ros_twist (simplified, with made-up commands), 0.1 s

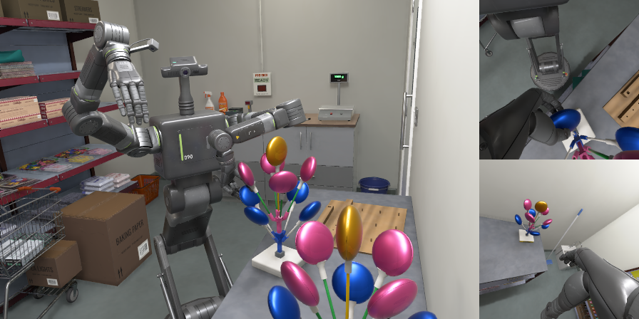R 518 -323 1408, -1 0 -100, 100 0 -1, 96, tips 15 -12 123, 21 106 124, 4 106 125, -13 107 122, -28 104 102. L 334 77 1053, 51 49 -71, 72 20 66, 32, tips 16 -23 126, 22 -70 125, 4 -70 127, -10 -40 66, -21 -39 59. Base. Camera 1467 -534 1547, -85 44 -28, 47 88 -6

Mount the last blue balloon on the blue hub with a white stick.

right_twist: {linear: {x: 0.000, y: 0.000, z: 0.000}, angular: {x: 0.00, y: 0.00, z: 0.00}}
right_gripper: {position: 0.096}
right_thumb: {thumb_x: 0.000, thumb_y: 0.000, thumb_z: 0.000}
right_index: {index_x: 0.000, index_y: 0.000, index_z: 0.000}
right_middle: {middle_x: 0.000, middle_y: 0.000, middle_z: 0.000}
right_ring: {ring_x: 0.000, ring_y: 0.000, ring_z: 0.000}
right_little: {little_x: 0.000, little_y: 0.000, little_z: 0.000}
left_twist: {linear: {x: -0.004, y: 0.002, z: 0.004}, angular: {x: 0.00, y: 0.00, z: 0.00}}
left_gripper: {position: 0.018}
left_thumb: {thumb_x: -0.001, thumb_y: 0.067, thumb_z: 0.015}
left_index: {index_x: 0.001, index_y: -0.030, index_z: 0.010}
left_middle: {middle_x: -0.003, middle_y: -0.031, middle_z: 0.012}
left_ring: {ring_x: 0.000, ring_y: 0.000, ring_z: 0.000}
left_little: {little_x: 0.000, little_y: 0.000, little_z: 0.000}
cmd_vel: {linear: {x: 0.000, y: 0.000}, angular: {z: 0.00}}
